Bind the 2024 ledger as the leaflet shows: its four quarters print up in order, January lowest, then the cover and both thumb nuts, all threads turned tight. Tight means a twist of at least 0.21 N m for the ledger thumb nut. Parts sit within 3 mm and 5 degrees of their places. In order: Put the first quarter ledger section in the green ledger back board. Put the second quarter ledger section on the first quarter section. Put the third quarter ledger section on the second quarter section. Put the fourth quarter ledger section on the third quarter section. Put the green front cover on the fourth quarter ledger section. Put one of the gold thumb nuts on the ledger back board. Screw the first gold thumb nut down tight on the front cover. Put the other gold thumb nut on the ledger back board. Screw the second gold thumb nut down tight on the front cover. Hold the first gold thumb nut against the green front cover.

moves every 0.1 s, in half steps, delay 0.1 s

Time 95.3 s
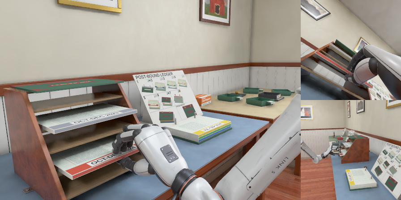C511 R479563400429524567482403516005t518536680i529563669m507563665r484568665l461581655e607507356

Rt500525495i499494496m501494494
Rt502530494m503491493
Rt503530493m503491492
Rt504531492i500493496
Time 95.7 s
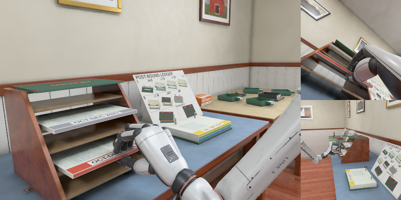C511 R479563400429524567482403516004t517539680i528563668m505565665r484568665l461581655e607507356

hold
hold
R516498483500500502500
R531498467502500504500
R543498450503500506500
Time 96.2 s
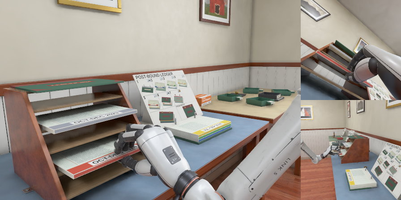C511 R481563398429523567483403515004t517540680i528564668m505566664r484568665l461581655e607506355

R552498443503500506500
R560498435505502507500
R569496432507502509500
R575498429509502511500
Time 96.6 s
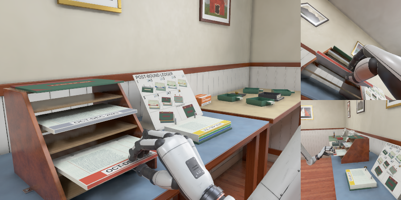C511 R493563386428517567487401511004t517540679i528564668m505566665r484568665l461581655e609502349

R577496429509502511500
R583492430507502509500
R584486446505502507500
R579474495
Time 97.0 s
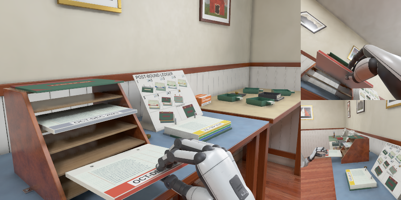C511 R510562371427510567492401507005t517540680i528566669m505566665r484568665l461581655e611499340

R568462551
R562458584
R560458590500502502500
R556458590500502500500
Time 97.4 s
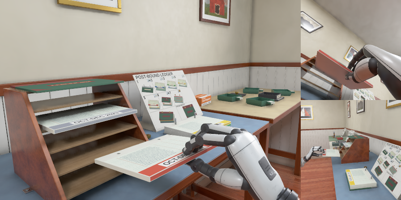C511 R525555382427510568493400507005t518540680i528566669m505566665r484568665l461581655e616488344

R558456592
R558456590500502502500
R556458588500502502500
R558462592500502502500
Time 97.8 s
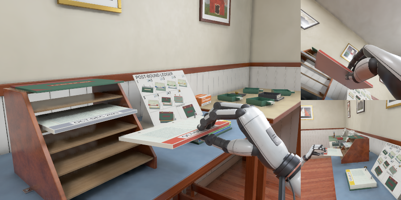C511 R537547401427512567491401508005t518540680i528566669m505566665r484568665l461581655e623476356

R557466594500502502500
R555472594
R553478595
R553486597502504502500
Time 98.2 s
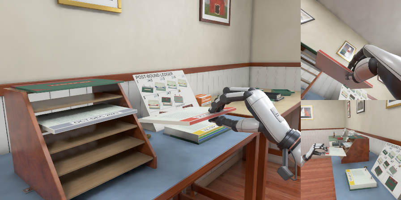C511 R549541421427513567490401509005t518540680i528566669m505566665r484568665l461581655e631468370

R553494599
R551500599504502502500
R549508599504502504500
R547514599504504504500
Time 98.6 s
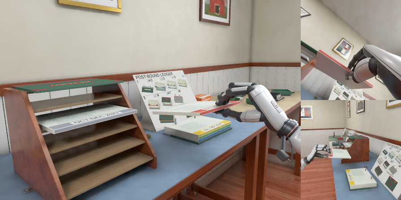C511 R560541443428512568490401507005t518540680i528566669m505566665r484568665l461581655e637467384

R545520599504504504500
R543526599506502505500
R543528599506502505500
R543528599504504504500
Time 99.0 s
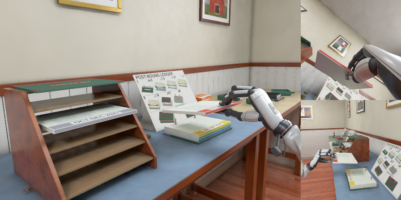C511 R569547464428509569492400505005t518540680i528566669m505566665r484568665l461581655e641473401

R541528598504504504500
R535528594504502504500
R525528593504502504500
R506526585504504502500
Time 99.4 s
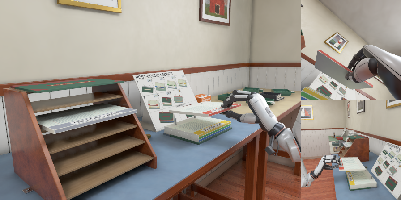C511 R577553486429505570495400502005t518540680i528566669m505566665r484568665l461581655e647484416

R487522573
R475514554
R473508536
R482500516
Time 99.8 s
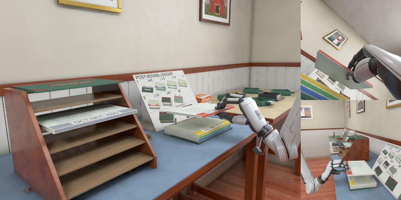C511 R574558501430504571496400501005t518540680i528566669m505566665r484568665l461581655e648494424

R494496501
hold
R498496496
R500496498502500502500
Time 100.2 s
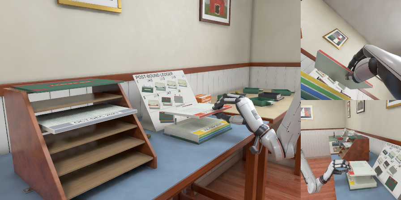C511 R573559502430505571495400502005t518540680i528566669m505566665r484568665l461581655e647495424

R500496498
R500504498
R498516498502500502500
R498524498504498502500
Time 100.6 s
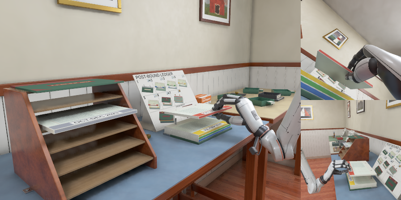C511 R572561502430504571495400501005t518540680i528566669m505566665r484568665l461581655e646497424

R498524498
R498518500
R498512500
R500508500500500500500
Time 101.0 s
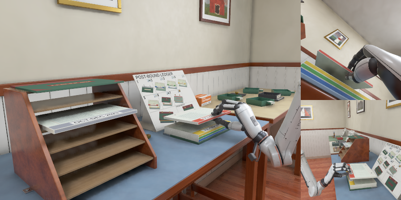C511 R571565502429503571496400500005t518540680i528566669m505566665r484568665l461581655e645502426

R502508498
R504506498
hold
hold
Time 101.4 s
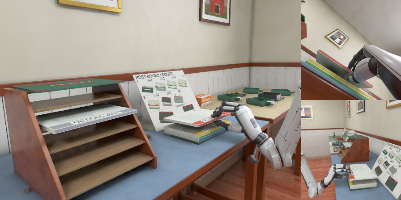C511 R571567502429504571495400500004t518540680i528566669m505566665r484568665l461581655e645503426

hold
R500496500500500500500
hold
R502496498
R504498498500502502500
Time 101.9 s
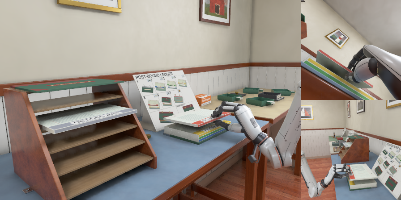C511 R571567502429504571494400501004t518540680i528566669m505566665r484568665l461581655e645503426

R504498498
R504498498502502502500
hold
hold
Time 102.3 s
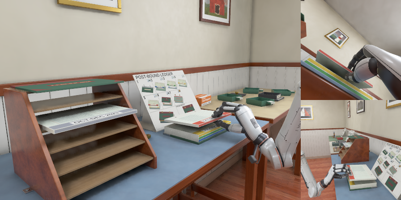C511 R572568502430504572495400501005t518540680i528566669m505566665r484568665l461581655e645503426

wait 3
R500498498
hold
hold
R502496498
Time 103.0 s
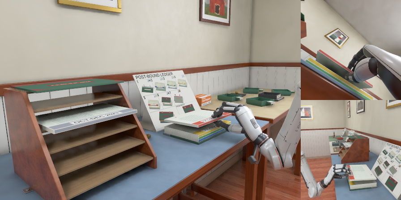C511 R572568502430504572495400501005t518540680i528566669m505566665r484568665l461581655e645503426

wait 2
R502500498500500500500
R502504500500498498500
R502502500498498498500
R502500502496500496500
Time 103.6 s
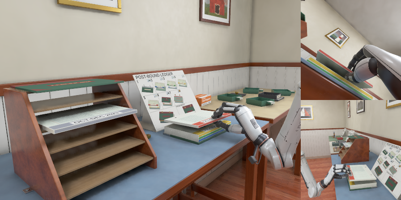C511 R572569502430505571494400501005t518540680i528566669m505566665r484568665l461581655e645503426

R500494500494500495500
R500494500494500495500
hold
R500496498500500500500
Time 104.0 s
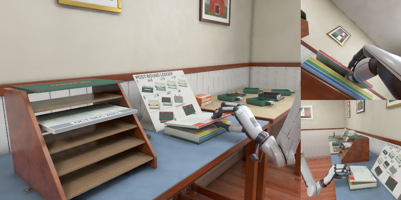C511 R572569503430511571490401506004t518540680i528566669m505566665r484568665l461581655e646500425

hold
hold
R500496502494500495500t502509498i500495497m501495496
R500492504491502493500t501500500i500499500m500499500
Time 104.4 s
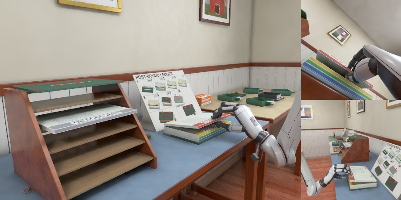C511 R572569502430512571489401506005t518540680i528566669m505566665r484568665l461581655e646499425

R500488504485502491500t500499500i500501500m500501500r500501500l500501500
R496492504481502486500i500503501m500503501r500503500l500502500
R498490504483502486500t500500499i500504501m499504501r500504501l500503500
R502492500485502489500t500499500i500504501m499504501r500504501l500504500
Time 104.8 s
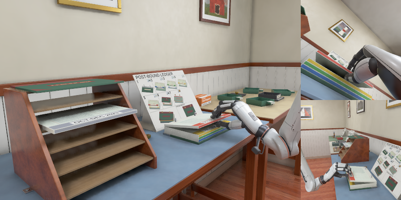C511 R571569504433525569481403517009t518536680i528566669m505566664r484569665l461582655e648491422

R513494489491500493500t502496498i500516504m498515506r499511503l500510500
R522496478t503495497i501525506m499517508r499520505l499515500
R529498473t504496496i501526506m500522508l500515500
R529498471t503499497i501516504m501513506r500510503
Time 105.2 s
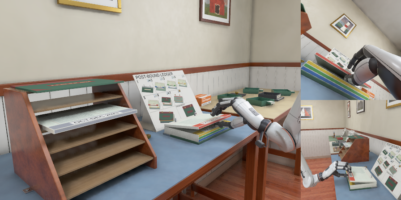C511 R574568501434534568476406524032t520532677i529588675m504583672r482585670l461595655e651483419

R531492467t502501498m502511505r500510502
R536482463t500503499i501501501m501506503
R542474458t499503501
R544470456i500499500m500502500
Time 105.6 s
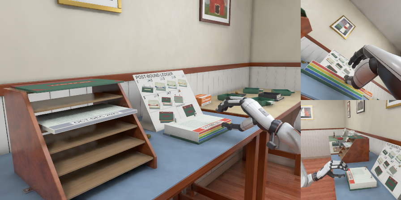C511 R581566493435534568476406524044t522532675i530599678m505597677r482598672l461601655e654477416

R536472463
R527480474t500501501
R513490487
hold
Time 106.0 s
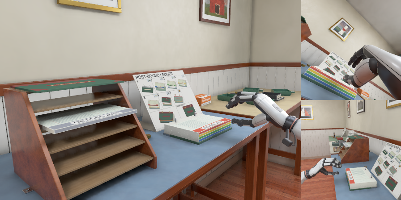C511 R588561487435534568476406524043t521534676i530598678m505598677r482598672l461601655e657472413

hold
hold
R485490489
R466484477
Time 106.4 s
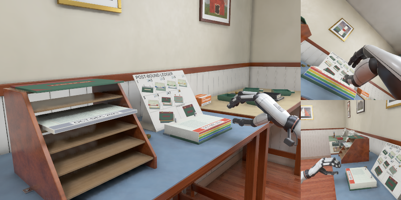C511 R588561486434534568476406524042t521534677i530598678m505598677r482598672l461601655e657472413

R447478463
R432474453502500502500
R421468448
R415466446
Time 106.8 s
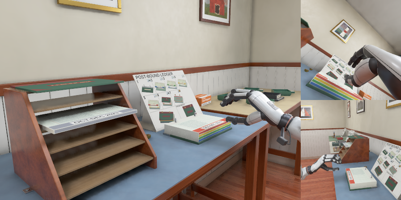C511 R577557479434533568477406524042t521534677i530598678m505598677r482598672l461601655e651469406

R415466444502498502500
R415466444
R415468444502498502500
R415466444
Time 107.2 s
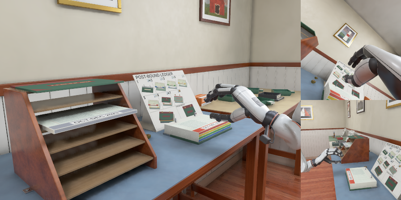C511 R558550468434532568478405523042t521534677i530598678m505598677r482598672l461601655e644467395

R415466442502498502500
R417464444
R415464444502498502500
R415466444
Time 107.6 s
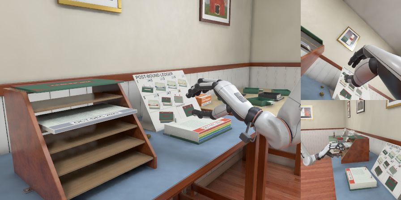C511 R538543456433530568479405522042t521534677i530598678m505598677r482598672l461601655e638466385

R417466444502498502500
R417466444
R417466444502498502500
R417466446
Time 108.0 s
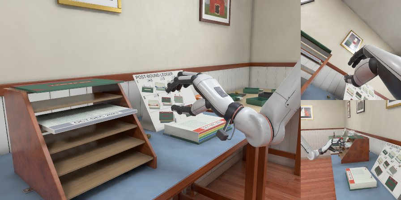C511 R519536444432529568480404521042t521534677i530598678m505598677r482598672l461601655e633468377

R417464446502496502500
R417464444504496502500
R417464444
R417466446502498502500
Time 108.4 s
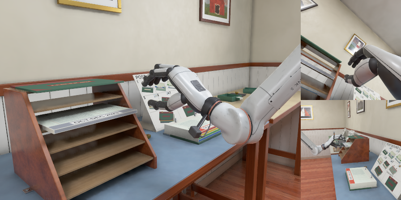C511 R499529432431527567481404519042t521535677i530598678m505598677r482598672l461601655e627472370

R417466446
R419468446502498502500
R424468451
R436472458502498502500
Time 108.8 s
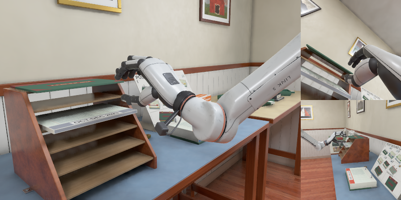C511 R480522420431526567481403518042t521535677i530598678m505598677r482598672l461601655e620480364

R451476467
R466482477502496502500
R485488491
R498496500502498502500
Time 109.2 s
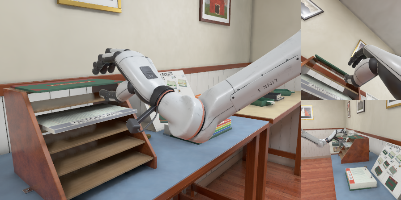C511 R468518412430525567482403517042t521535677i530598678m505598677r482598672l461601655e615488361

hold
hold
R504496502
hold
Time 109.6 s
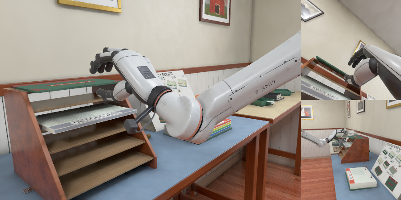C511 R467517411429524567482403517042t521535677i530598678m505598677r482598672l461601655e614488361

hold
R504496502
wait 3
Rt500496500i502494501m500494501r498494501l498494501
Rm500492500r498490499
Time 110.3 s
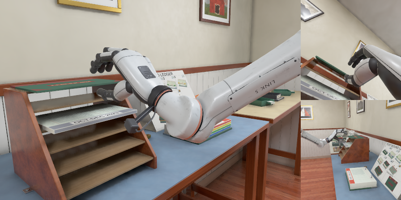C511 R467517412429524566482403516042t521535677i530598678m505598677r482598672l461601655e615488361

Ri501493500m500491499r499490498l499493501
Ri499490498m500490497r501489497l499492500
Ri499490498m500490497r501490497l500492500
Ri499490498m501491497r501491498l500492499
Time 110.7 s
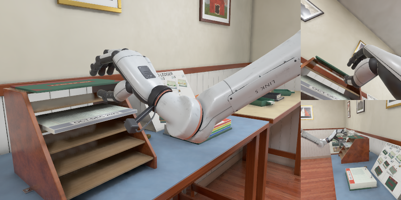C511 R467517412429524567482403516037t521531677i531589678m505588677r481587671l459593656e615488361

Ri499491498m501491498r501491498l502492499
Ri499490497m501491497r502492498l502493499
Ri499490497m500491497r502491497
Ri500491497m500493497r501493498
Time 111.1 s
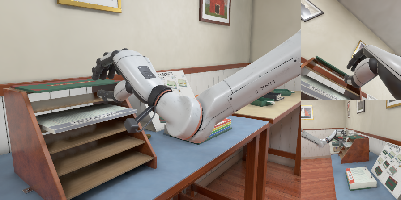C511 R467517412429524567482403516024t521531677i530576675m506575673r483575668l460582655e615488361

hold
hold
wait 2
R504496498
Rt500499500
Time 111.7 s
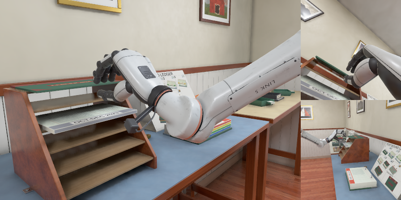C511 R467517412429524567482403516016t521531677i530567672m506569670r484568666l461581655e615488361

hold
hold
R489498511
R476496522
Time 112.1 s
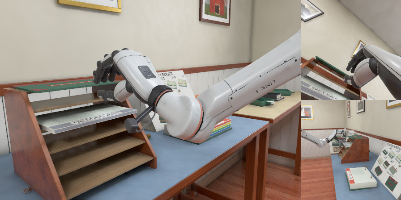C511 R467517412429524566482403516017t521530677i530567672m506569670r484568666l461581655e615488361

R471498527
R473496526
R477498526
R477498526
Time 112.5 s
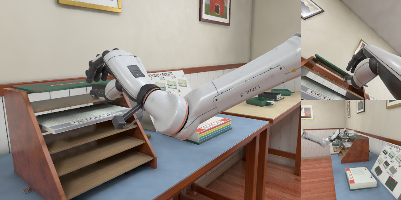C511 R460517418430524567482403517017t521530677i530567672m506569670r484568666l461581655e611495363

R482502520
R487504515
R493502509
hold
